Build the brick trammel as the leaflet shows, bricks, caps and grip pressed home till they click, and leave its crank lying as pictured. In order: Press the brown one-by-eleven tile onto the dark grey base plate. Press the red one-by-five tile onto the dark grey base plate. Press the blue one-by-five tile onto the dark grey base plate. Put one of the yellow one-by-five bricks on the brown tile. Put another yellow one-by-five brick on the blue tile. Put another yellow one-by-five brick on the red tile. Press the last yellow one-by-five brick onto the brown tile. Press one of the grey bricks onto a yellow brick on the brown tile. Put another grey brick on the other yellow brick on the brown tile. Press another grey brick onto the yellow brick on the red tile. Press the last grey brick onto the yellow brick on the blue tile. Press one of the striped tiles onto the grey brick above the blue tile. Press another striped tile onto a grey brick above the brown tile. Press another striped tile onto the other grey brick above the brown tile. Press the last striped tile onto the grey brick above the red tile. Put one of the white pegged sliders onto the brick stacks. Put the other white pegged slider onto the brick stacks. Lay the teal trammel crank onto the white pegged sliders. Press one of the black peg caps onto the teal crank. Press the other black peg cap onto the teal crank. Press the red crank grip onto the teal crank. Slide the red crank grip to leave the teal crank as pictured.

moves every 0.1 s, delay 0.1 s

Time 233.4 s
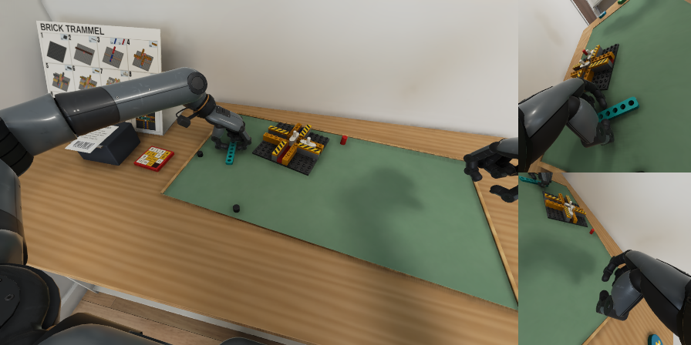C547 R606584317500600501480499598008t517529608i525563609m506544575r487540566e615517206 L478613377500600500401501487010t517472608i526436609m506457575r487460566e400552306

Li499505500
Lt500499500i500503500
Lt500501499i500501498m500500499
Lt501499499i500502498m500500497r500500497
L500499500
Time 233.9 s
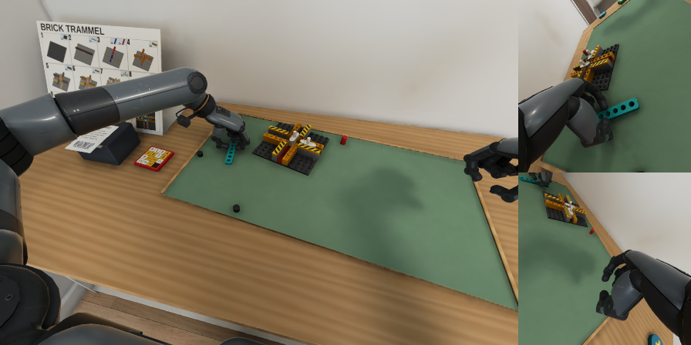C547 R606584317500600501480499598008t517529608i525563609m506544575r487540566e615517206 L478613377501600500401501487006t517471608i525440609m506457575r487460566e400552306

Lt501497499i500503499m500500497r500500497
L500498500t500497499m500500497r500500497
L500496500m500500497r500500497
L500490500m500500497
L501482500500498500500i500503499m500500497r500499498
